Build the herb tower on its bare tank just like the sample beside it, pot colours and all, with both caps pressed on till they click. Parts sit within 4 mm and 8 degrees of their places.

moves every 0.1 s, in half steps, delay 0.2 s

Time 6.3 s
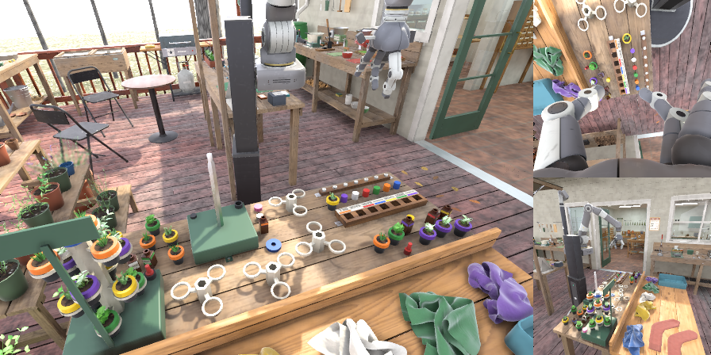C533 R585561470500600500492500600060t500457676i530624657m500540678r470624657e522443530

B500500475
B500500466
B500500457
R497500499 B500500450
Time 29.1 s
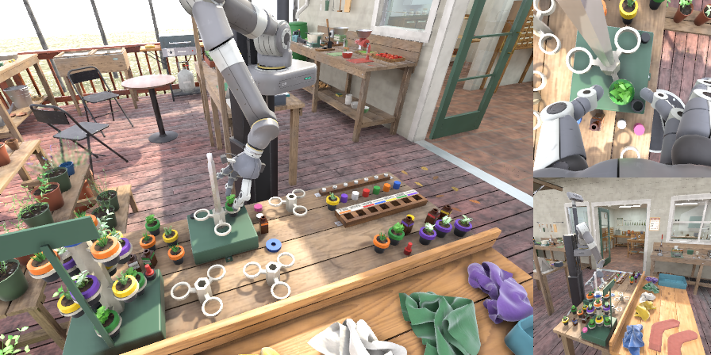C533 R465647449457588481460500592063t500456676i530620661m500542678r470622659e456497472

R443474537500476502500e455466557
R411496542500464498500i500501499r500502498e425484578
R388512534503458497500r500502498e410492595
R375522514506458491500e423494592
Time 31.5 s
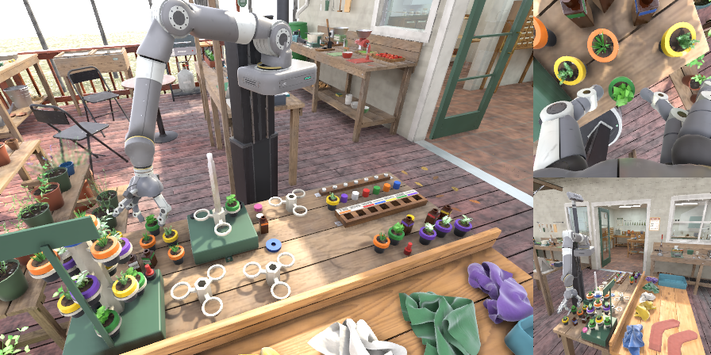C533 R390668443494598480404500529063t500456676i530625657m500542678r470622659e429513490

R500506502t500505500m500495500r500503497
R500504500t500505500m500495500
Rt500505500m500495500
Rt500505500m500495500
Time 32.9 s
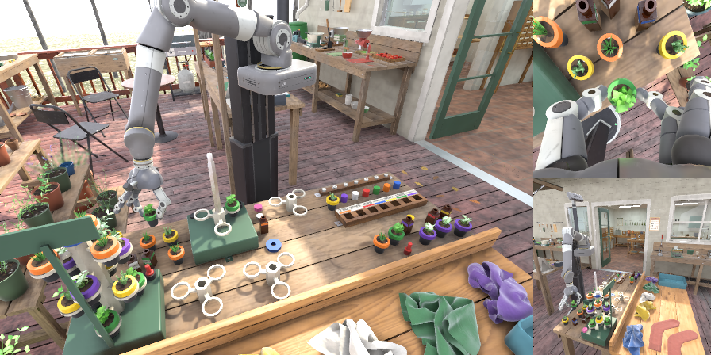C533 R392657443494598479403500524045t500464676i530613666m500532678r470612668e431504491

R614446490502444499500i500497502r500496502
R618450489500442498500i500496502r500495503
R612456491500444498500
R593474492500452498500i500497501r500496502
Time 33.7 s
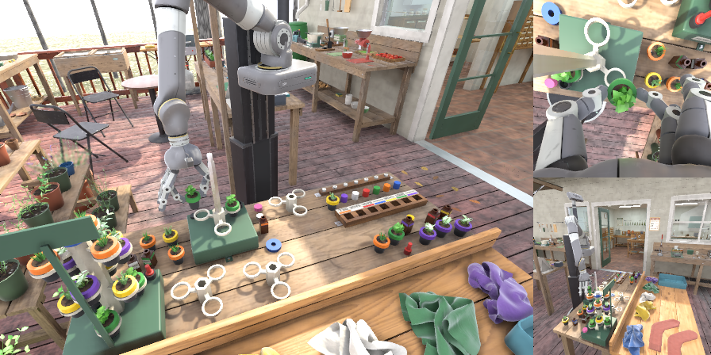C533 R435638440509598481412499453045t500464676i530602673m500532678r470600674e443481494

R500508500500500500500i500498500
Ri500497501
Rr500498501
hold
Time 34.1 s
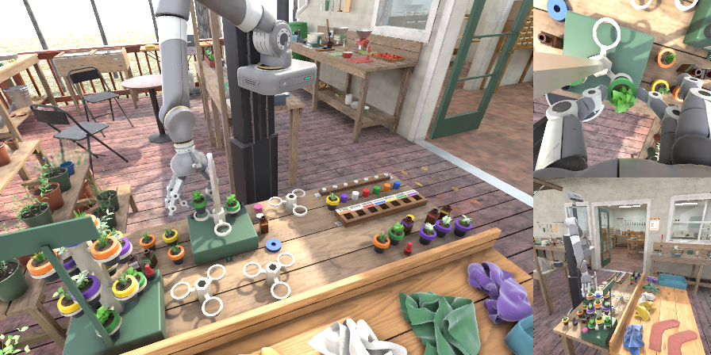C533 R438643440511598482414500449045t500464676i530598675m500532678r470597676e442485491

hold
R502516500
R502532500
R502538500
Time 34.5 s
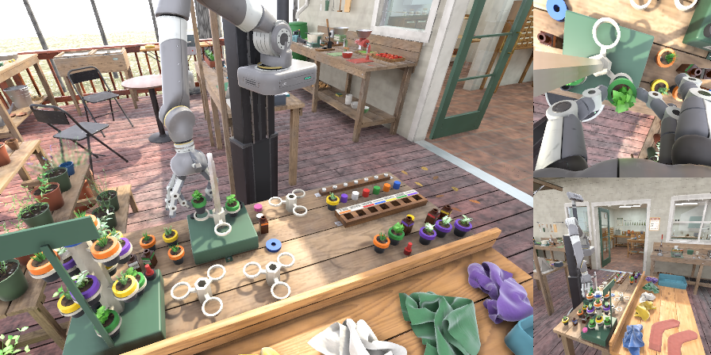C533 R437643440511598482414500449045t500464676i530595676m500532678r470595676e442485491

R500534500
R500530500
R502526500t500508498m500489497
R502518500t500503499m500496499
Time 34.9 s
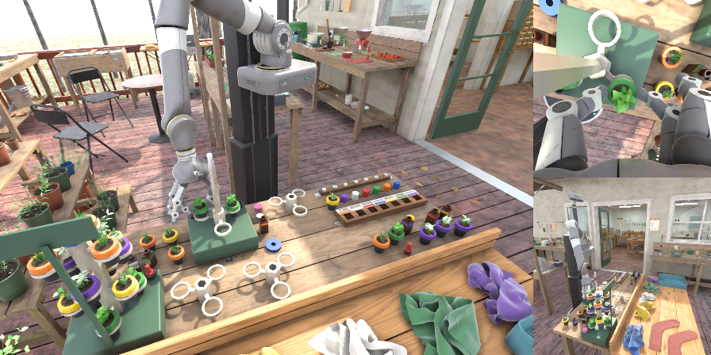C533 R438650440511598482414500449045t500464676i530595676m500532678r470595676e440491489

R500508500t500499500m500501500
R500502500t500498500m500502500
Rt500496500m500503500
Rt500495500m500504500
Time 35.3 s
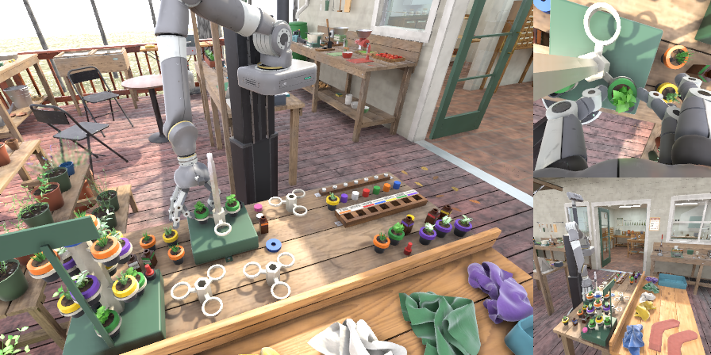C533 R438655440511598482414500449047t500464676i530595676m500534678r470595676e438495488

Rt500492500i500514492m500507500r500514492
Rt500494500i500517491r500520488
Ri500517490r500520487
R500492500t500505500i500520486m500495500r500519486
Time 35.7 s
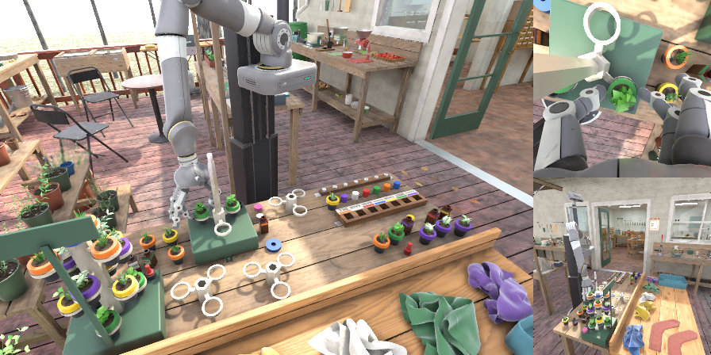C533 R438655440510598482414500449056t500459676i530597675m500538678r470597675e438495488

R500470500t500505500m500495500r500513490
R500446502m500495500
R499430504500502500500t500505500m500495500
R496424509499510498500t500502500i500501499m500497500
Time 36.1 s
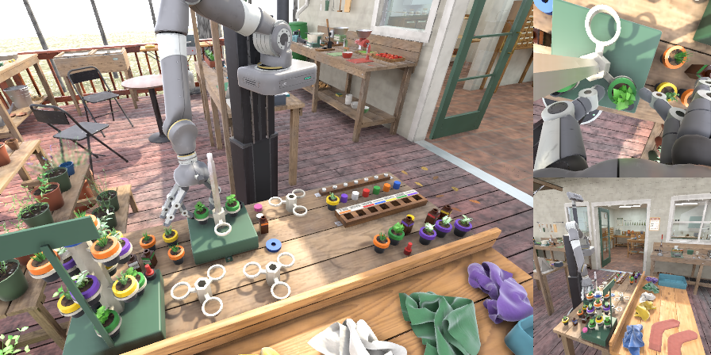C533 R438652439510598482414500449056t500459676i530622660m500538678r470622659e439492488

R491422527493530496500t500501500m500499500
R497432547489546495500t500502500m500497500
R523454566489552495500t500506499i500499501m500492498r500496503
R555482576493556496500t500501500i500501498m500499500r500501500
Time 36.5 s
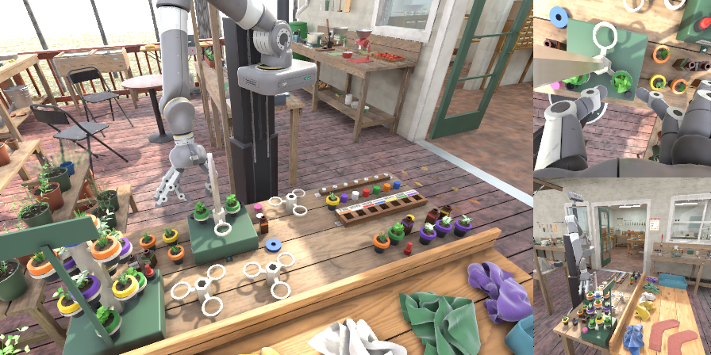C533 R437635442509597478409499459049t500462676i530623658m500534678r470624657e443478497

R585514573500554498500t500501500i500502498
R601538565509552498500e526508453
R601554548515550498500i500505496
R596562535521550497500
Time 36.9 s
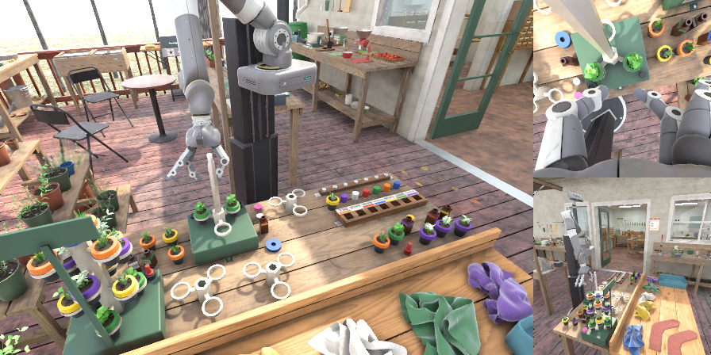C533 R447630458500596471400500500044t500465675i530621660m500532678r470624657e443470507

R595570532525556492500i500502498
R597574533523562489500
R587574532519556488500
R571568528515548489500
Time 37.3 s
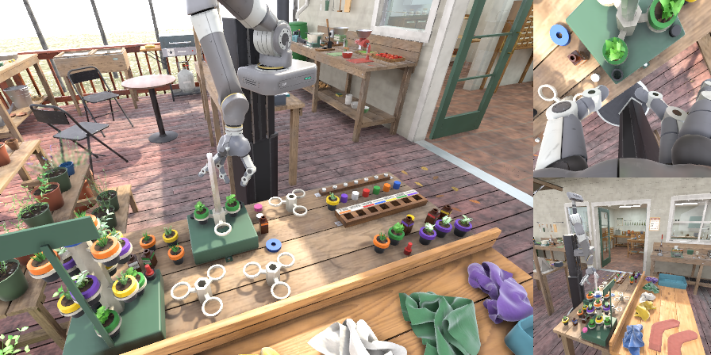C533 R469644468495599487409501541045t500464676i530625657m500533678r470625656e453479487

R547562520510532494500
R522556510503516497500e473574483
R509534504e474546498
R501510502e489516501
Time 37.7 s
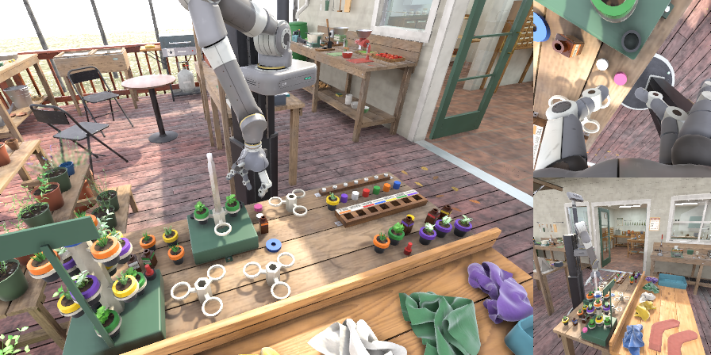C533 R484660474499600500430499571045t500464676i530625657m500533678r470625656e454497474

R500500500500500500500e498502501
R500500498e498500501
hold
hold
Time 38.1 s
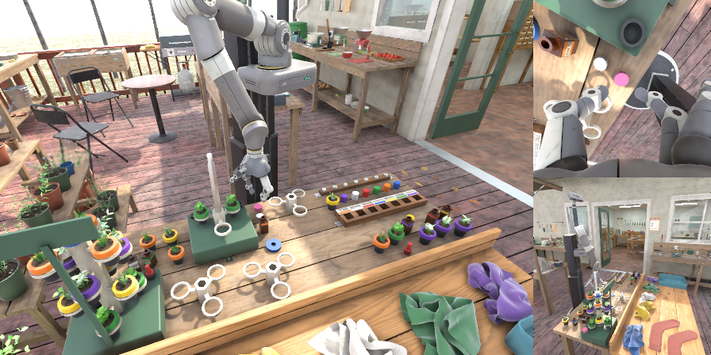C533 R486664475500600500432500573045t500464676i530625657m500533678r470625656e451502473

hold
R500518500
R500538500
R500546502
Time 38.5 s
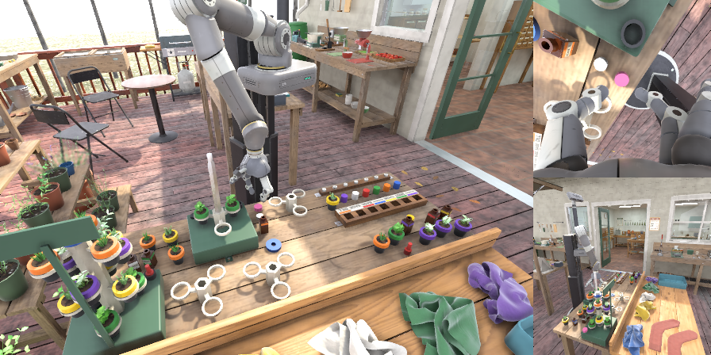C533 R486664475500600500432500573045t500464676i530625657m500533678r470625656e450502473

R500544502
R500538502
R500532500t500504500m500496500
R500522500m500495500
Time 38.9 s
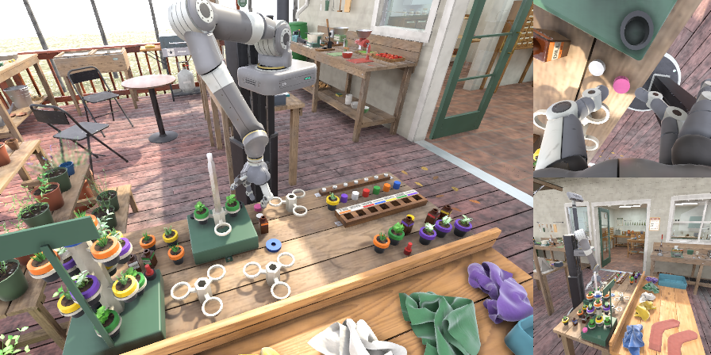C533 R485673475500600500431500573045t500464676i530625657m500533678r470625656e448513471

R500512500t500504500
R500506500t500504500m500495500
R500504500t500504500m500495500
Rt500504500m500495500
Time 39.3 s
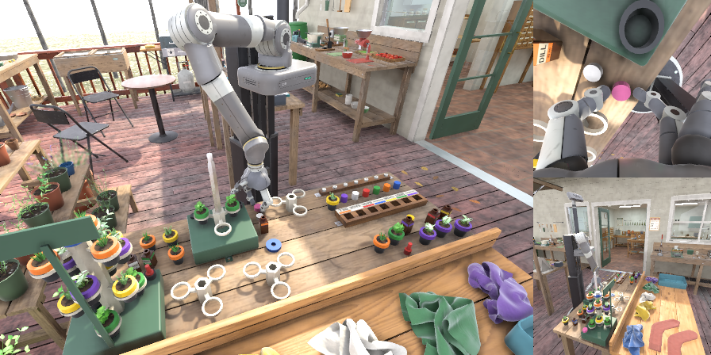C533 R485679475500600500431500573038t500468676i530625657m500529678r470625656e447518471

Rt500504500m500495500
Rt500499500m500499500
Rt500503499i500498502m500494498r500497502
R500498498t500506498i500493506m500488496r500493506
R500478498t500509497m500485495r500493506
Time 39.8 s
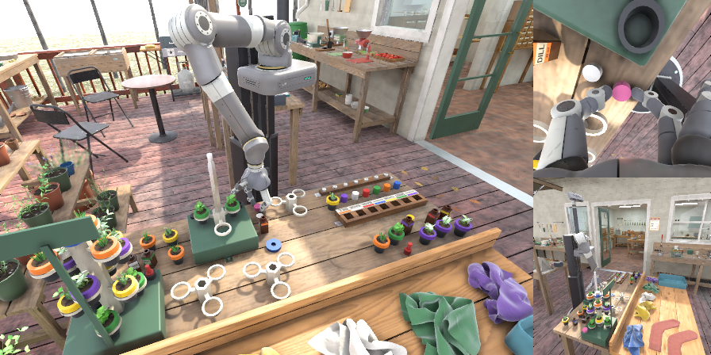C533 R485679475500600500432500573031t500471676i530625657m500525678r470625656e447519471

R500452500i500493506m500487496r500492506
R487430501500504500500t500510498i500492506m500487496r500492506e506420518
R469420498500510500500t500509498i500492506r500492506e505406530
R437422496500522500500i500492506r500492505e504400542
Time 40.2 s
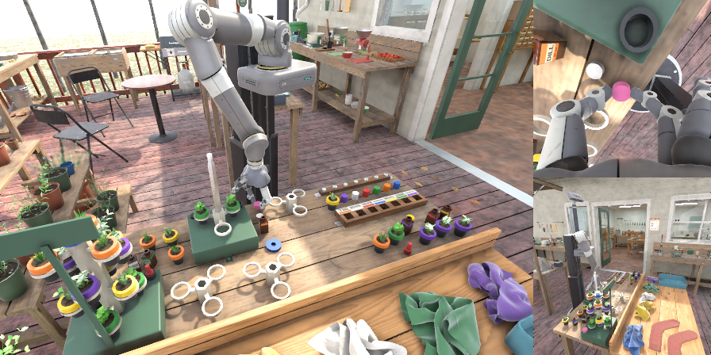C533 R485674475500600500431500573029t500471675i530618663m500523677r470618663e448513471

R407428493500534498500i500492505r500492505e511400546
R393440490502540499500i500495503r500492505e527414534
R392454487502540500500r500492505e554434505
R404470480500536500500i500496502r500492504e582460469
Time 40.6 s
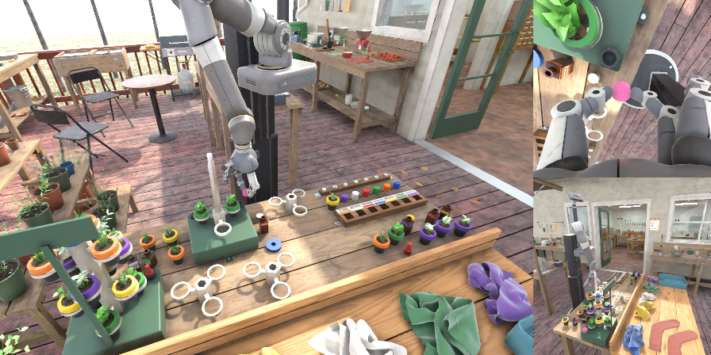C533 R472656474500600499444500583028t500472675i530609670m500524677r470608669e449491480

R418480475500532500500i500495503r500493504e586486452
R424486475500530502500e569502456
R423492470502536500500i500496502r500496502e554520458
R409496450502548500500e554540450
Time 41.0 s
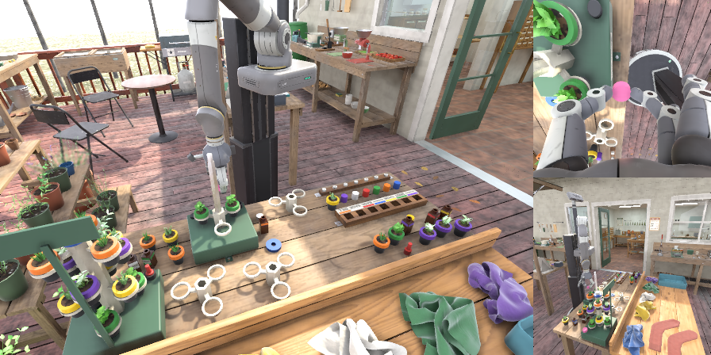C533 R450649469501600499471501596028t500472675i530603673m500524677r470599674e463482477

R412506432501552502500e549560444
R440524421500548502500i500498501
R468538430500538502500
R487546455500522502500
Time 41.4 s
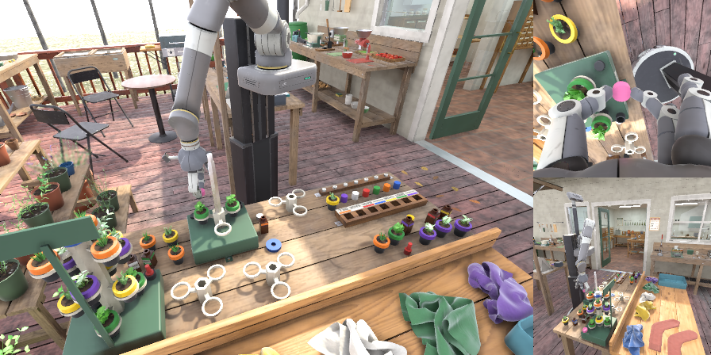C533 R432648458501600500504500600028t500472675i530599675m500524678r470595676e474490467

R497542481500510502500
R499524496
R502506500
R502500500498500500500
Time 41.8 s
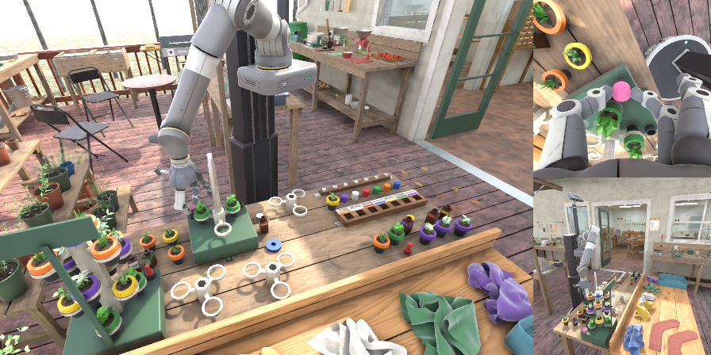C533 R427657447500600501524499597028t500472675i530598675m500524678r470595677e478504459

hold
hold
hold
hold
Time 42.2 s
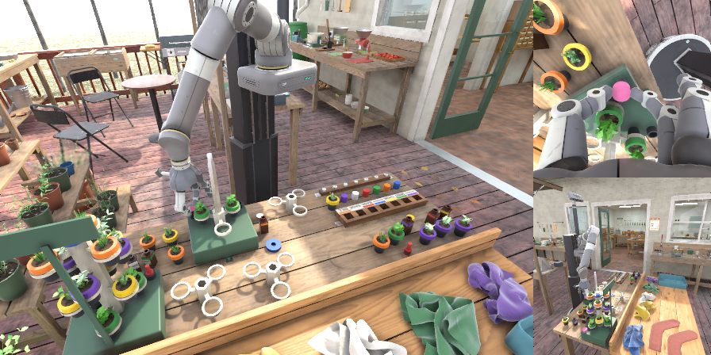C533 R427658447500600500524500597028t500472675i530598675m500524678r470595677e477504459

R500506502
R500516502
R500518500
R500514500
